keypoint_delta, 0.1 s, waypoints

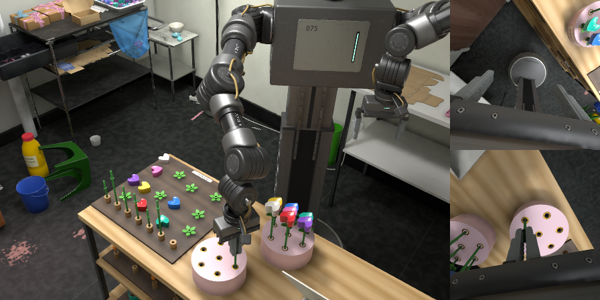R 32 903 765, 0 100 0, -90 0 -43, 6. L 442 722 1035, 0 100 0, -100 0 7, 110. Camera 1043, 0 60 80, 100 0 0

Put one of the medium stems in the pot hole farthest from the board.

R500501500503500503496500498 L500500499
